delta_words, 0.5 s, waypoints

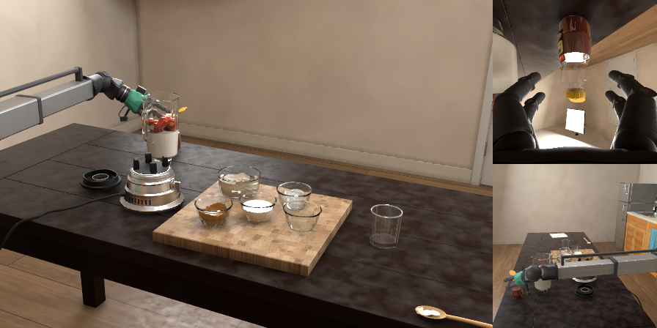R -277 603 2066, 85 52 6, -7 0 100, 103, tips 18 -60 147, 18 60 147, -18 60 147, -18 -60 147. Camera 1500, 1 35 94, 100 -1 0

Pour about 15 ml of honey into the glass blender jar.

R down 56 tipaway 0 open 1t500500500i500500500m500500500r500500500
